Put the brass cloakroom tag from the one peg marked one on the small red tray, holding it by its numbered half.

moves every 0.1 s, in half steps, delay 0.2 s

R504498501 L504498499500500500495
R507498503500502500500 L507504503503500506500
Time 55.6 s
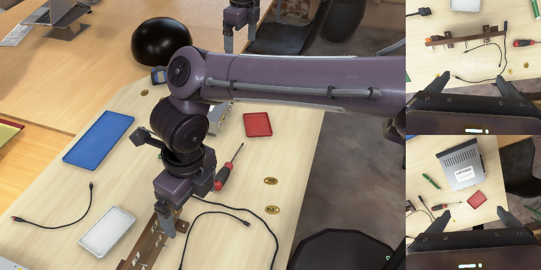C544 R523628463500600500558500581110e606538458 L491638339500600500558500582110e556546305

R509498506500504500500 L509512506506498511486
R514498512500508500500 L512520508509496519500
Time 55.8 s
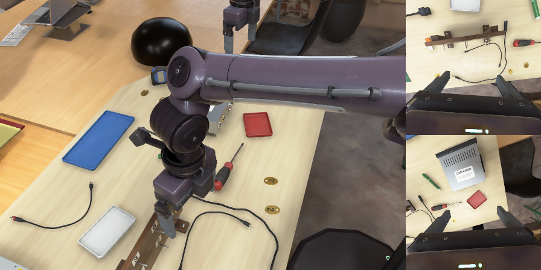C544 R523628464500600500558500581110e606538458 L491638339500600500558500582110e556546305

R519498517500512502500 L512528512513496526487
R525498524500516502500 L513532516515494530500
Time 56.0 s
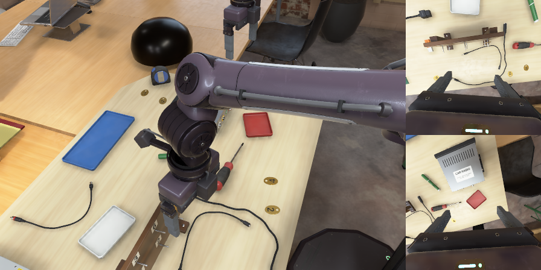C544 R524628464500600500560500580110e607538459 L491640340495600503557501582096e558548302

R530498529500520500500 L513532518517494529491
R535500534500524500500 L509532519517496529500
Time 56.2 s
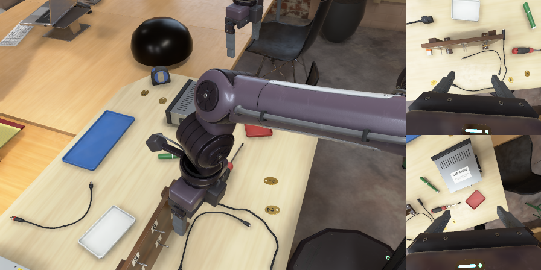C544 R526628466500600500564500577110e608537460 L492644341484598508555502583087e563551296

R535500538500528500500 L507532517515494530491
R538500540500530500500 L507530517515494530500
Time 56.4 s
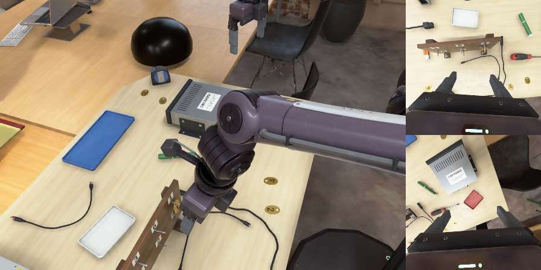C544 R529627469500600500569500573110e610536462 L493647342475596513554502584078e568555291

R540500542500530500500 L505528517515496530492
R542498541500530500500e522500535 L503526516517496529500
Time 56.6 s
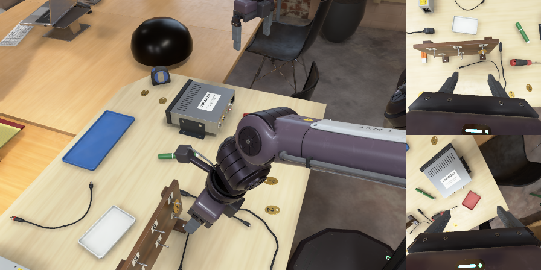C544 R532628473500600500576500565110e613535465 L494651344464592518552503586069e573557288

R542498541500530500500e523502537 L501526516518494531491
R540500542500528500500e522502533 L499526516516494532500
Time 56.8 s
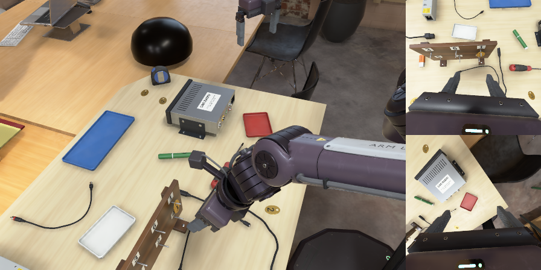C544 R537628479500600500585500553110e616535468 L494655347452584524549503587061e577558287

R538500540500528500500e521502529 L497524519515496530494
R535498536500526498500e519504525 L495524519517496529500
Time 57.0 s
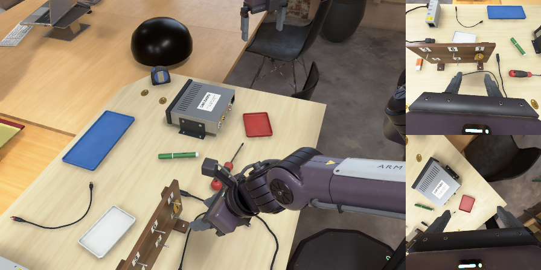C544 R541628482500600500589500545110e619534473 L494657348444578528547503588052e579560285

R533498535500524498500e518506523 L493522518517494529500
R530500529500522500500e516504522 L491522516515494530500
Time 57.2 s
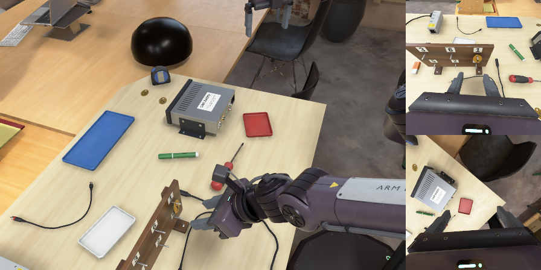C544 R545628487499600500594501535110e623534476 L493660350435569531545503589046e578563284

R525500526500518500500e513504518 L491520518516494532500
R520498519500512500500e508504513 L490516514515494528500
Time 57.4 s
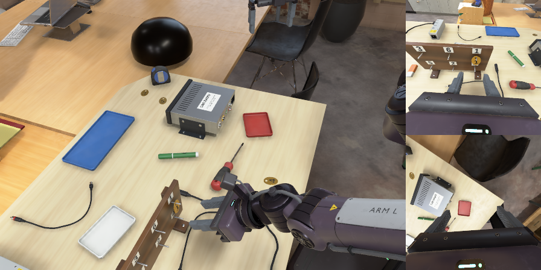C544 R549628491500600500597500524110e625535479 L492664353425557534543501590046e574568283

R514498512500508500500 L494510509510496521500
R509498506 L497504507506498511500
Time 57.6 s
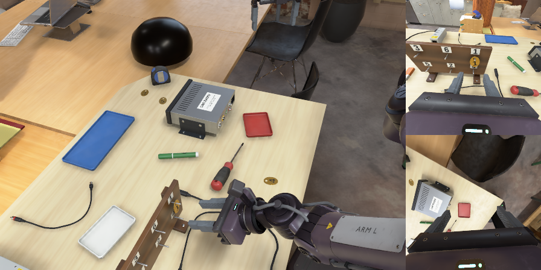C544 R551628494500600500598500518110e627535481 L491666355419547535540501591046e567575283

R507500503502502500500
L502498502500500502500
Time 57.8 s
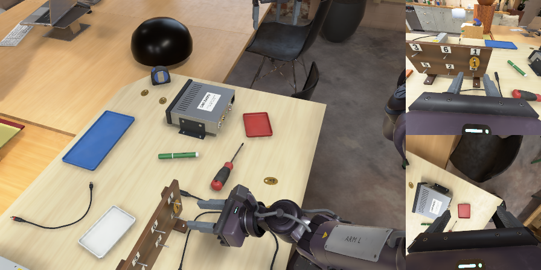C544 R552628495500600500599500516110e628535482 L490667355416540536539500592046e561580283

hold
hold
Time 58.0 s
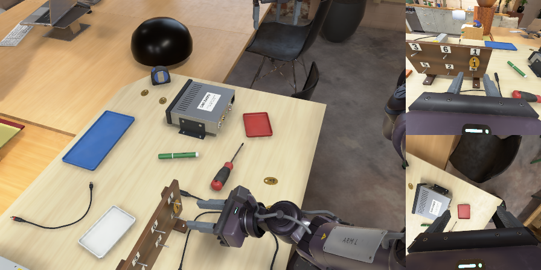C544 R552628495500600500599500515110e628535482 L490667356415539536539500592046e560582284

hold
R504498501 L504498501
L506496501
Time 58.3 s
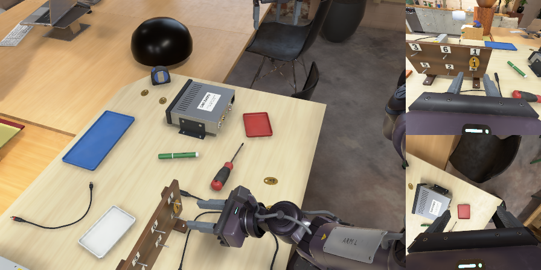C544 R552628495500600500599500515110e628535482 L490667356415539536539500592046e559582284

R506498501
hold
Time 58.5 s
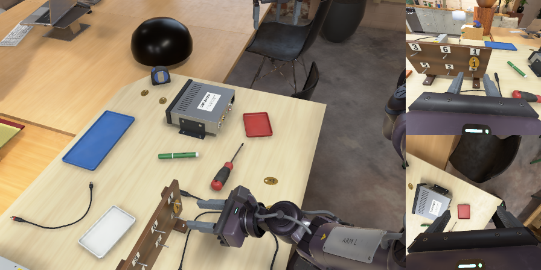C544 R552628495500600500599500515110e628535482 L490667356415539536539500592046e559582284

hold
L500498502
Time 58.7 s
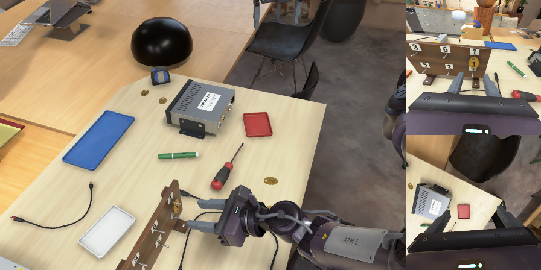C544 R553628495500600500599500515110e629535482 L490667356415539536539500592046e559582284

L487502508504498499500
L474504513508498499500
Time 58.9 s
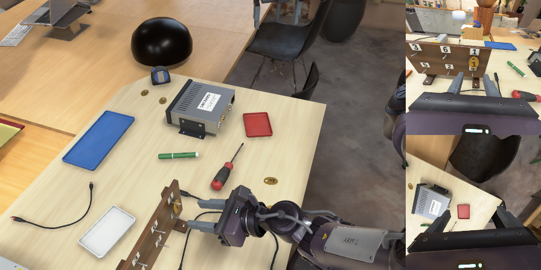C544 R553628495500600500599500515110e629535482 L490667356415539536539500592046e559582284

L468504516508500497500
L470504515506500497500
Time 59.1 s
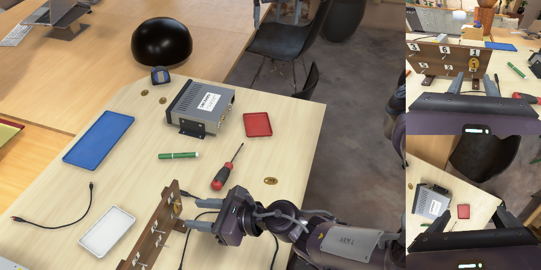C544 R553628495500600500599500515110e629535482 L488668357415539536538498592046e559583284

L478502512504500499500
L485500509504500499500
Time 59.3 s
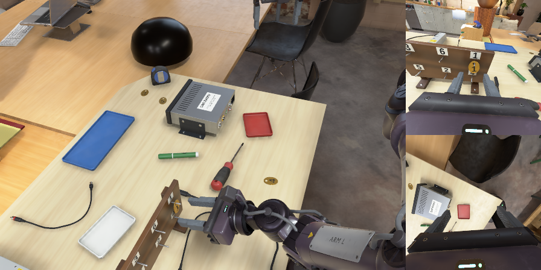C544 R552628495500600500599500515110e629535482 L485668358416539537538496592046e557584284

L493498505
L498498502
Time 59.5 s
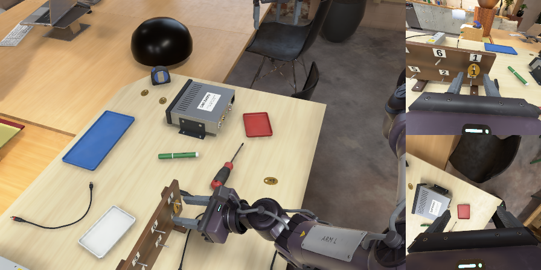C544 R552628495500600500599500515110e629535482 L481669360416539538538494592046e556586285

L500498502
hold
